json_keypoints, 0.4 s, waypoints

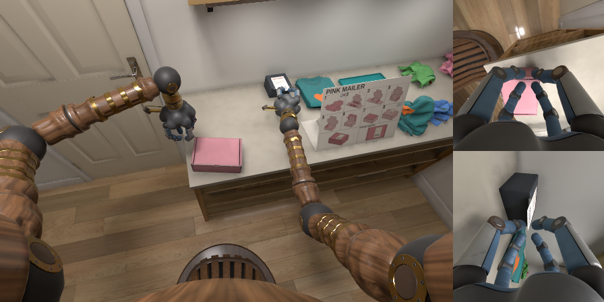R 946 -317 904, 96 -15 -22, 6 -67 74, 25, tips 0 -22 178, 22 0 178, 0 22 178, -23 0 178. L 631 182 969, 2 0 -100, 73 68 1, 25, tips 0 22 179, 22 0 179, 0 -22 179, -22 0 179. Base. Head 0 58. Camera 106 1 1679, 53 0 -85, 0 -100 0
{"right": {"points": [830.7, -298.6, 930.4, 945.1, -301.9, 887.8, 947.8, -331.7, 921.0], "thumb": [0.0, -22.1, 178.0], "index": [22.4, 0.1, 177.7], "middle": [0.1, 22.2, 178.1], "ring": [-22.6, -0.2, 177.8]}, "left": {"points": [629.2, 181.9, 1088.9, 647.6, 197.3, 969.2, 614.9, 167.0, 968.6], "thumb": [0.0, 22.2, 179.0], "index": [21.8, -0.1, 179.0], "middle": [0.0, -22.0, 178.8], "ring": [-21.7, 0.0, 179.2]}, "base": [0.0, 0.0, 0.000], "head": [-0.001, 1.011]}

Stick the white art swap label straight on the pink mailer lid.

{"right": {"points": [855.7, -292.3, 921.7, 971.2, -298.5, 884.5, 972.8, -323.4, 912.4], "thumb": [0.0, -20.4, 177.5], "index": [19.1, 0.1, 176.4], "middle": [0.1, 18.8, 177.3], "ring": [-19.3, -0.2, 176.4]}, "left": {"points": [629.5, 182.0, 1088.6, 647.9, 197.4, 968.9, 615.1, 167.0, 968.3], "thumb": [0.0, 22.1, 179.0], "index": [21.9, -0.1, 178.9], "middle": [0.0, -22.0, 178.3], "ring": [-22.1, 0.4, 179.1]}}
